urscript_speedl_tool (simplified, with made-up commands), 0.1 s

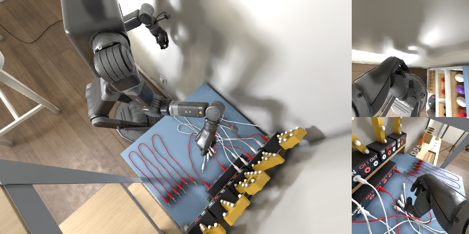R 189 838 150, 34 92 -20, -67 9 -74, 8, tips 18 31 106, 18 64 108, 6 43 74, -10 40 66, -22 39 59. L -38 830 744, 22 77 -60, -32 -53 -79, 8, tips 18 -31 106, 18 -63 108, 7 -44 74, -10 -41 66, -21 -39 60. Base. Camera 940, 3 94 35, 100 -3 0

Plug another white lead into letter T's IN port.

right: speedl(in_tool([-0.019, 0.053, 0.000, -0.10, 0.14, 0.29]), a=5)
right: rq_move(234)
right: set_thumb([0.000, 0.000, 0.000])
right: set_index([0.000, 0.000, 0.000])
right: set_middle([0.000, 0.000, 0.000])
right: set_ring([0.000, 0.000, 0.000])
right: set_little([0.000, 0.000, 0.000])
left: speedl(in_tool([0.000, 0.000, 0.000, 0.00, 0.00, 0.00]), a=5)
left: rq_move(234)
left: set_thumb([0.000, 0.000, 0.000])
left: set_index([0.000, 0.000, 0.000])
left: set_middle([0.000, 0.000, 0.000])
left: set_ring([0.000, 0.000, 0.000])
left: set_little([0.000, 0.000, 0.000])
set_base([0.000, 0.000, 0.00])
